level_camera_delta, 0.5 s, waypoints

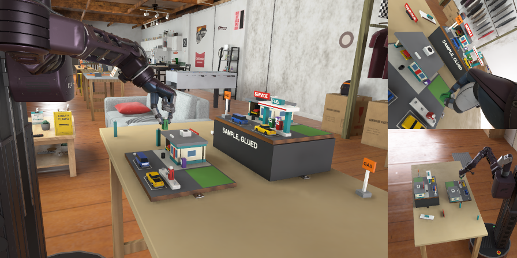R -74 167 750, 12 96 -23, 89 -1 45, 2, tips 13 29 104, 13 49 105, 6 38 52, -9 35 47, -18 35 43. Base. Camera 1187, 1 25 97, 100 -3 0

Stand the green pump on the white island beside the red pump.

R503501500500500500498t502511497i502489496m500500500r500500500l500500500 B490506475
